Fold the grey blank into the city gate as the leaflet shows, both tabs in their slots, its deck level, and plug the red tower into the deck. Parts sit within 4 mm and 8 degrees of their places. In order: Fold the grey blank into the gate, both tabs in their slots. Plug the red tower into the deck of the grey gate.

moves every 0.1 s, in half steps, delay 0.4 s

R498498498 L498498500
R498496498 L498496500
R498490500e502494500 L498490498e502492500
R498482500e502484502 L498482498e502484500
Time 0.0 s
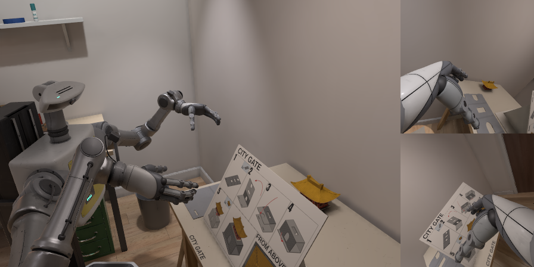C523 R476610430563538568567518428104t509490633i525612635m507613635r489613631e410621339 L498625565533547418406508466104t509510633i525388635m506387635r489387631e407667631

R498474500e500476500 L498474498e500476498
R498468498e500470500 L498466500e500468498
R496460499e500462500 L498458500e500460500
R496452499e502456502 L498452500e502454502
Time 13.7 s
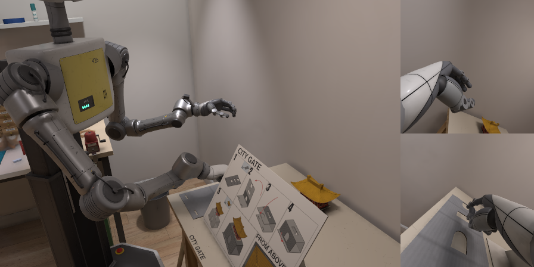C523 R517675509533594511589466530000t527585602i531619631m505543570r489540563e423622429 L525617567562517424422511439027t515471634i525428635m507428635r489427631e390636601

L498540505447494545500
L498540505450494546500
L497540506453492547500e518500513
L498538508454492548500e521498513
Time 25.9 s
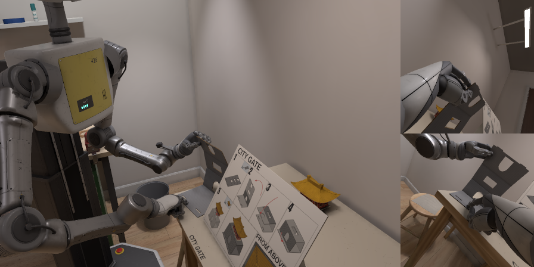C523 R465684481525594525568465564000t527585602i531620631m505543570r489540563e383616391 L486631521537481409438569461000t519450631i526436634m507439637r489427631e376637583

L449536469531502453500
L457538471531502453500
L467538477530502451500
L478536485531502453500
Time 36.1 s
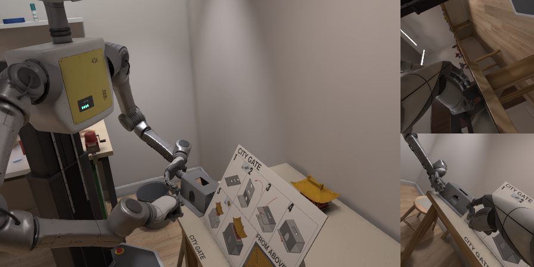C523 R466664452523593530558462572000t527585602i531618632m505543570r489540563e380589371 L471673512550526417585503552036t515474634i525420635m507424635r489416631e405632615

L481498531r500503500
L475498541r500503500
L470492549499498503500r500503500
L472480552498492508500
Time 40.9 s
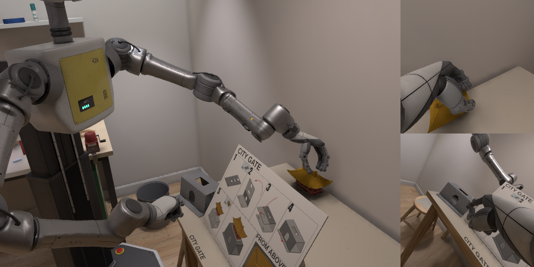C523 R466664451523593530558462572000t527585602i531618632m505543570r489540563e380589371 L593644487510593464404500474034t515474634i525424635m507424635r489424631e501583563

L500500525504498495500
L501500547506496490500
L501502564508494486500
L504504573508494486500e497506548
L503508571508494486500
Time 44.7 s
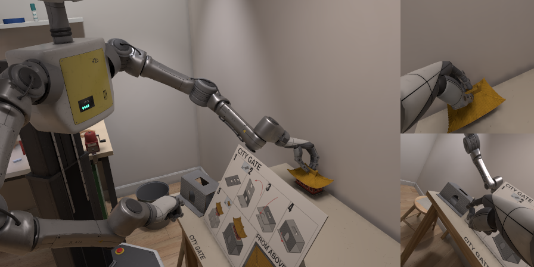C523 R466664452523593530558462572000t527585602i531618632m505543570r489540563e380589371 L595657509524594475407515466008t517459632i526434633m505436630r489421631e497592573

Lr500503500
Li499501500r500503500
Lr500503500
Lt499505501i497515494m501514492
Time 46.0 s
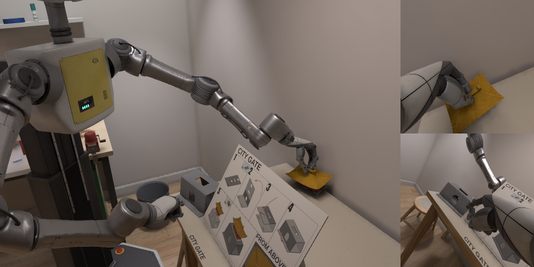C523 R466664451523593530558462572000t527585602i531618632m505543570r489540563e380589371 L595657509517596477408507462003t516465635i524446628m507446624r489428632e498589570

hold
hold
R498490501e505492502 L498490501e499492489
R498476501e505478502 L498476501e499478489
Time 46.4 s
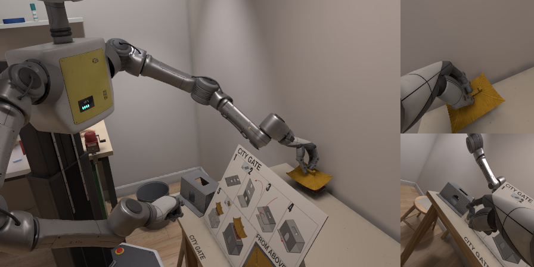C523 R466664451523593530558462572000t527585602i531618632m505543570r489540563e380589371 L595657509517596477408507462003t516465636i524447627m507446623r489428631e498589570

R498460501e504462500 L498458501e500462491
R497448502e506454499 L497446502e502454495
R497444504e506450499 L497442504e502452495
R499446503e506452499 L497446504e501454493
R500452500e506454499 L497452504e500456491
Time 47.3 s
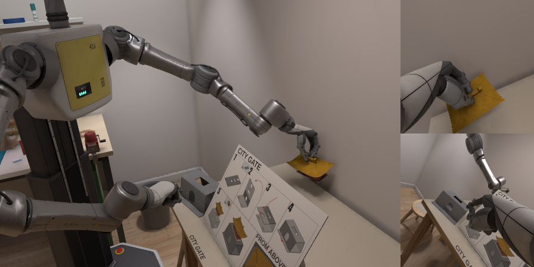C523 R466648451523593530558462572000t527585602i531618632m505543570r489540563e380574370 L595642509517596477408507462003t516466636i524447627m507446623r489428631e499574571

R499478503e503478505 L497476502e497474483
Re505494504 Le499490487
L498500501
R498498501
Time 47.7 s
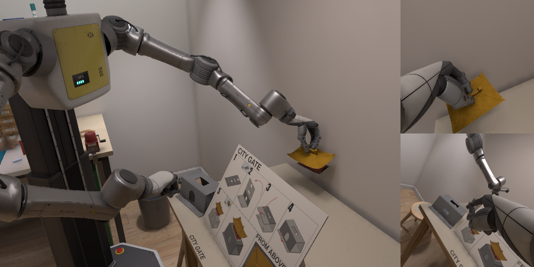C523 R466640451523593530558462572000t527585602i531618632m505543570r489540563e380565371 L595633509517596477408507462003t516466636i524447627m507446623r489428631e499565570

hold
hold
L488494507
L478492510499500503500
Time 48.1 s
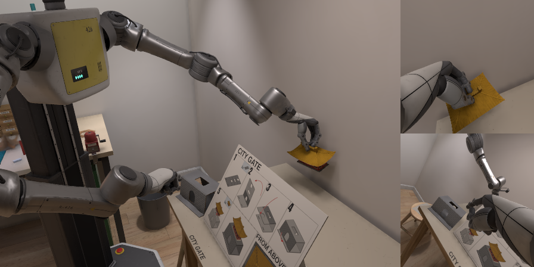C523 R466639452523593530558462572000t527585602i531618632m505543570r489540563e380564371 L595633509517596477408507462003t516466636i524447627m507446623r489428631e498564570

L462490514497498504500
L446488518497498506500
L424488524495498507500
L409484525496498509500e487498576
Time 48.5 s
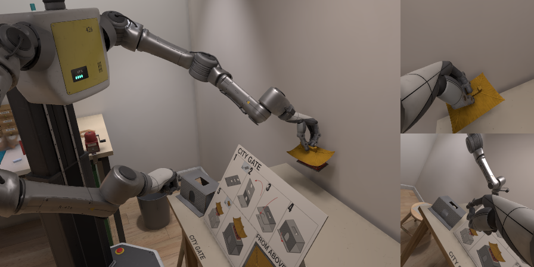C523 R466639451523593530558462572000t527585602i531618632m505543570r489540563e379564371 L593632510516596477408507462003t516466636i524447627m507446623r489428631e498564573

L402484525496498509500e485498572
L397486520494498510500e481500565
L395490517495498512500e478504556
L395492512495498512500e479504548
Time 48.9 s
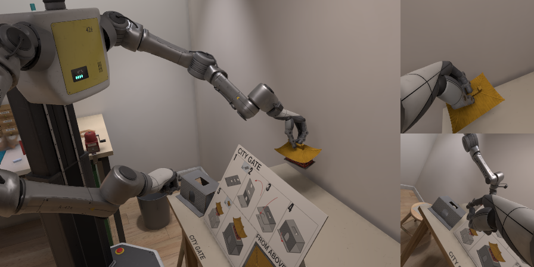C523 R466639452523593530558462572000t527585602i531618632m505543570r489540563e379565371 L579630514513596474408502460003t516466636i524447627m507446623r489428631e496564588

L395494508495498512500e478508542
L393496505495498512500e478510535
L393498500495498512500e478514526
L395502496495498512500e478518519
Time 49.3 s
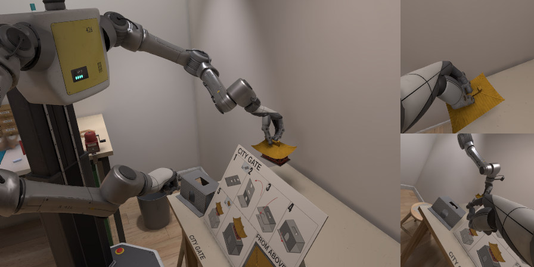C523 R466639452523593530558462572000t527585602i531618632m505543570r489540563e380564371 L557628517507595471409494459003t516466636i524447627m507446623r489428631e491565601

L396504489495498512500e481522511
L396506485494498510500e482526501
L397506479496498509500
L401508475498500508500
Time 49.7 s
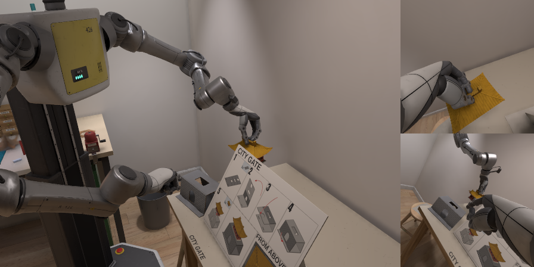C523 R466639452523593530558462572000t527585602i531618632m505543570r489540563e380564371 L534627517501594467411486457003t516466636i524447627m507446623r489428631e486568608

L404510471498500505500
L408512466e484540468
L421514468499500503500e488536466
L437516473e487534468
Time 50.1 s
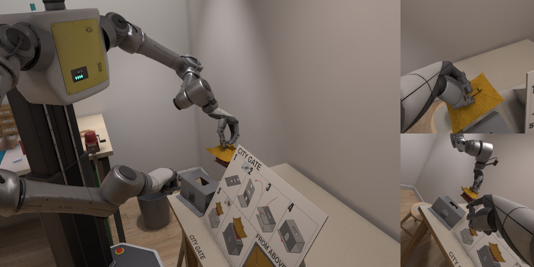C523 R466639452523593530558462572000t527585602i531618632m505543570r489540563e380564371 L513629513496593464412480457003t516466636i524447627m507446623r489428631e481575608

L455516481e488528475
L470514487e490518483
L483512494e494510490
L493506499e498504497
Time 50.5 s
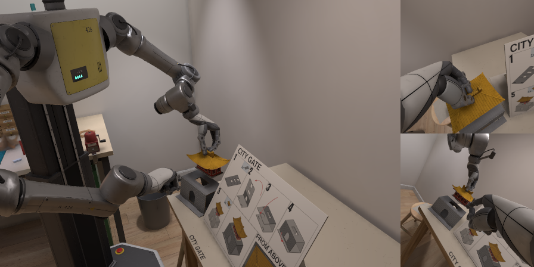C523 R466639452523593530558462572000t527585602i531618632m505543570r489540563e380565371 L496632506495593464413478457003t516466636i524447627m507446623r489428631e478583601

L497502502e502500499
hold
hold
hold
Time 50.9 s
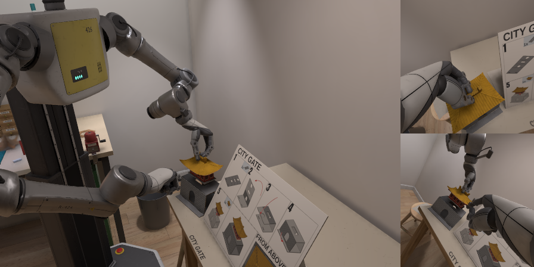C523 R466639452523593530558462572000t527585602i531618632m505543570r489540563e380565371 L492634504494593464413478457003t516466636i524447627m507446623r489428631e476586599

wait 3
L498502501
L499506503
L499510503
L499512503
L498512501
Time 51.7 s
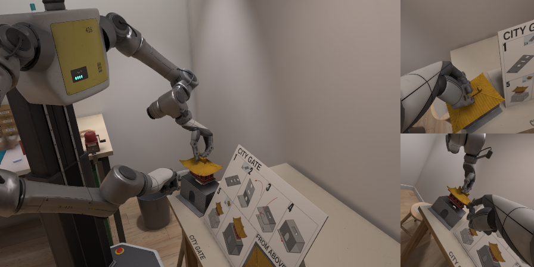C523 R466639452523593530558462572000t527585602i531618632m505543570r489540563e380565371 L492635504494593464413478457003t516466636i524447627m507446623r489428631e476586599

L498512501
L498514501
L499514503
L499510503
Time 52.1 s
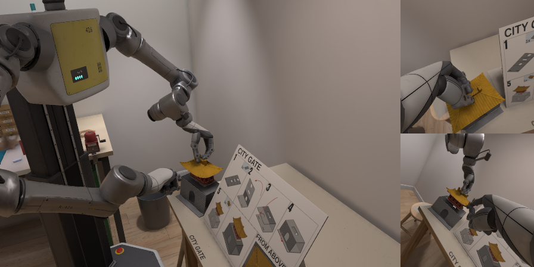C523 R466639452523593530558462572000t527585602i531618632m505543570r489540563e380565371 L492637504494593464413478457003t516466636i524447627m507446623r489428631e475587599

L498508501
hold
hold
hold
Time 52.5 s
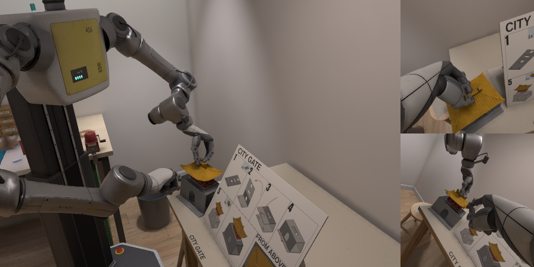C523 R466639452523593530558462572000t527585602i531618632m505543570r489540563e380564371 L492640504494593464413478457003t516466636i524447627m507446623r489428631e474588599

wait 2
Lt498514499i501489503m503487506r500488500
Lt497520499i499491502m502488506r500489500
Lt497522498i499491500m501486507r501488500
Lt497518498i499490501m501488503r501485501
L499502503i501488502m501489502r500483501
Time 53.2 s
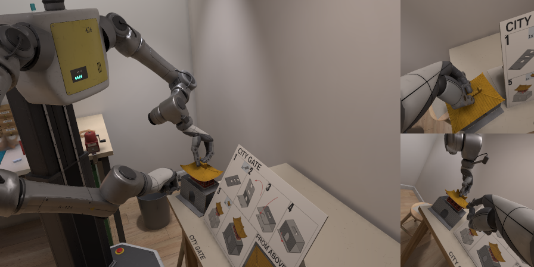C523 R466639452523593530558462572000t527585602i531618632m505543570r489540563e380565371 L492640504494593464413478457004t516466635i524446627m507446623r489427631e474588599

Lt499504500i502487503m503490501r499483501
Li502490502m504490500r497489501
Li501494501m505491499r497501501
Lt501497501i500498502m500496502r498507501
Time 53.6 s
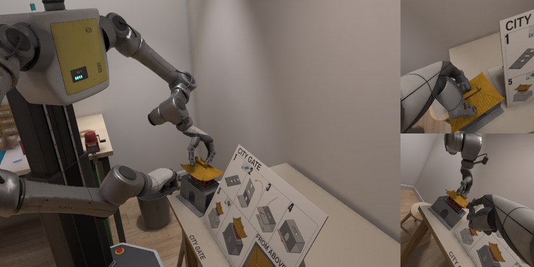C523 R466639452523593530558462572000t527585602i531618632m505543570r489540563e380565371 L492641504494593464413478457045t512490633i523431629m509428629r490411631e474588599

Lt501495500i499501502m496503503
Lt501495500i499502502m495506503
Li500500502m497504502
hold
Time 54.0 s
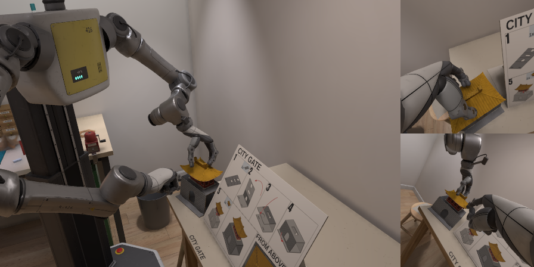C523 R466639452523593530558462572000t527585602i531618632m505543570r489540563e380565371 L492641504494593464413478457056t512491634i526422632m513416630r487405632e474588599

Lm500501501
L498500501
hold
Lr499501500
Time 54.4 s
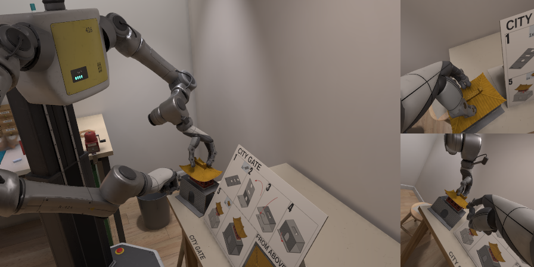C523 R466639452523593530558462572000t527585602i531618632m505543570r489540563e380564371 L492641504494593464413478457048t513486634i525422635m508422634r486408632e474588599

Lm499500500r499501501
Lm499499500r498502501
Lm498499501
Lm499499501
Lm501500500e487510498
L498500501e452542497
Lm503500499e421566493
R498498501 Lm501500500r499501500e404574484
Le400570476
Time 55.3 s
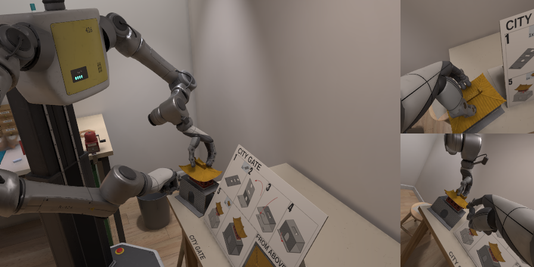C523 R466639452523593530558462572000t527585602i531618632m505543570r489540563e380564371 L492641504494593464413478457048t513486634i525422635m507422634r484409633e473589599

Lm499500500r499502501e397566466
Lr499502501e396560457
L499500503e396554448
Lr499501500e395546439
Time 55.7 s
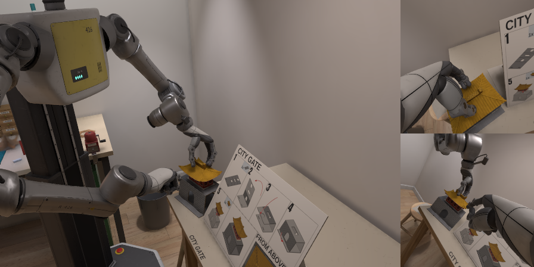C523 R466639451523593530558462572000t527585602i531618632m505543570r489540563e380564371 L492641504493593464413477457048t513486634i525422635m509422634r484410633e455603596

Lt500498501i500493501m498493502r504502498e402536435
L497494504t500501500i500489500m498489501r505499497e441518455
L497484506t499505500i500487500m499487501r506495497
L496468509t499509500i500488500m500488500r503491499
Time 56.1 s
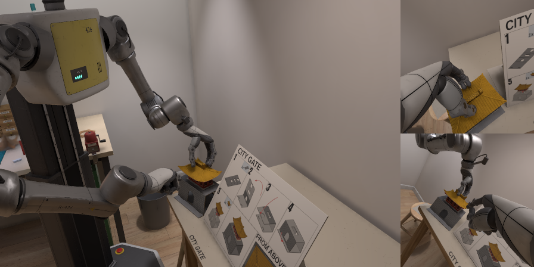C523 R466639451523593530558462572000t527585602i531618632m505543570r489540563e380564371 L492641504493593464413477457048t513486634i525422635m508422634r483411634e433614586

L492454511501498497500t499508500i500492500r501492500
L478442519503498494500
L463440528508500489500
L446440539512500484500
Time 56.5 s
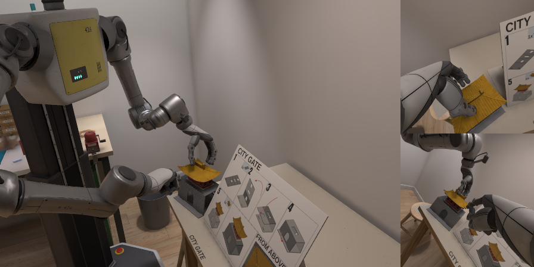C523 R466639451523593530558462572000t527585602i531618632m505543570r489540563e380564371 L492638505494593464413478457066t512490634i525408635m507408635r489407631e425616580

L435444547514500481500e451506511
L434450550513500479500e434506509
L438456546513500482500e432504506
L454470532511500487500e442502498
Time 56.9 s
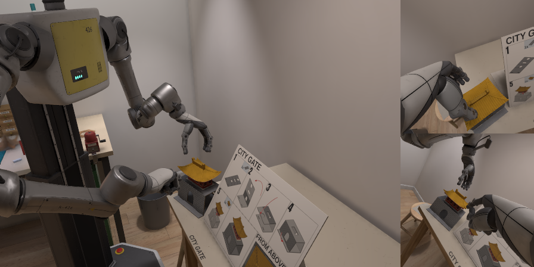C523 R466639451523593530558462572000t527585602i531618632m505543570r489540563e380564371 L485625510502595468411487455074t511495634i525404635m507404635r489403631e423617582

L470482521507502492500e462500498
L486492512e485500502
L497498506502500499500e497500499
L499500503e503500496
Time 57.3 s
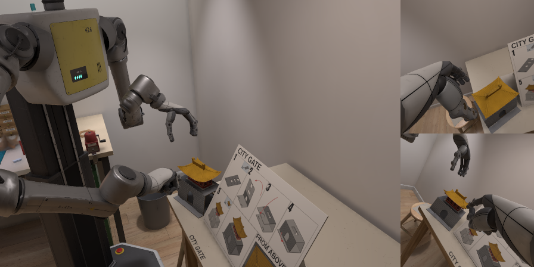C523 R466639451524593530558462572000t527585602i531618632m505543570r489540563e380564371 L474616519515596477411503455075t511495634i525404635m507404635r489403631e409618583

hold
hold
hold
hold
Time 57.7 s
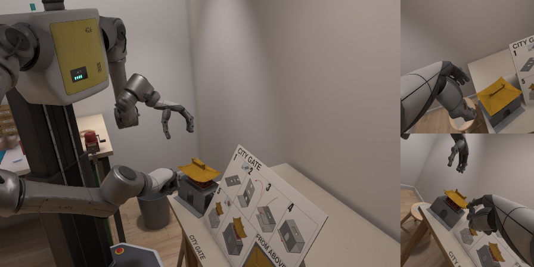C523 R466639451523593530558462572000t527585602i531618632m505543570r489540563e380564371 L472615520517596479411505455075t511495634i525404635m507404635r489403631e407618583

hold
hold
hold
hold
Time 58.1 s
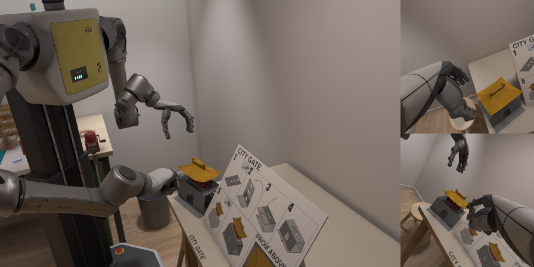C523 R466639451523593530558462572000t527585602i531618632m505543570r489540563e380564371 L472615520516596479411505455075t511495634i525404635m507404635r489403631e407618583

hold
hold
hold
hold
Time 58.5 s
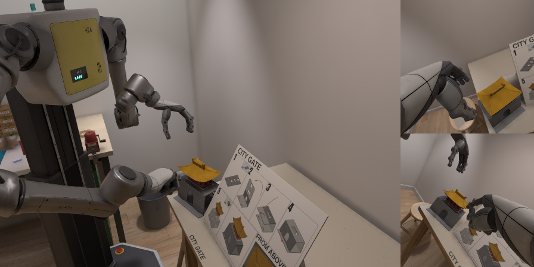C523 R466639451523593530558462572000t527585602i531618632m505543570r489540563e380564371 L472615520516596479411505455075t511495634i525404635m507404635r489403631e407618583

done
